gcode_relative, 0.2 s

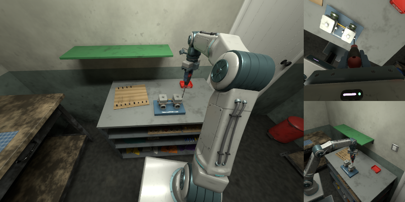R 596 5 297, -4 -3 -100, 71 -71 -1, 31. Camera 4 160 672, 69 9 -72, 13 -99 0

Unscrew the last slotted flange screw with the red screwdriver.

G91 G1 X0.3 Y-0.3 Z-0.8 A-0.4 B0.0 C-22.2 S22.6
